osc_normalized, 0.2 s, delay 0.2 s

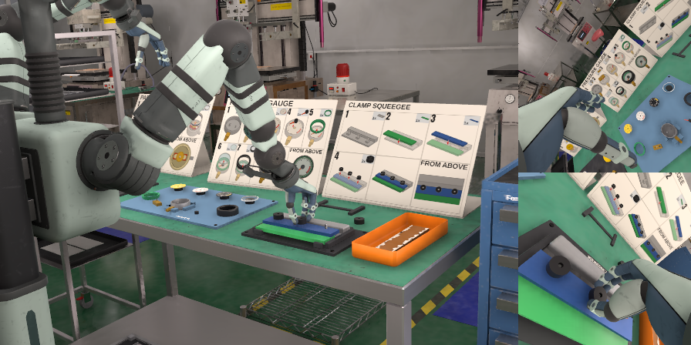R 485 -311 846, 0 1 -100, 98 -19 0, 19, tips 13 23 104, 21 54 105, 5 56 105, -9 36 47. L 442 123 1218, 0 0 -100, -100 0 0, 81, tips 13 10 103, 18 -89 104, 3 -89 105, -11 -90 102. Base. Camera -611 -1126 1298, 74 63 -24, 64 -77 -6

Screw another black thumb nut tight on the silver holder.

[0.011, -0.006, 0.001, -0.006, -0.014, -0.616, 0.90, -0.002, 0.020, -0.007, -0.005, -0.008, -0.001, 0.005, -0.012, 0.000, 0.000, 0.000, 0.000, 0.000, 0.002, 0.000, 0.000, 0.000, 0.000, -1.00, 0.000, 0.000, 0.000, 0.000, 0.000, 0.000, 0.000, 0.000, 0.000, 0.000, 0.000, 0.000, 0.000, 0.000, 0.000]
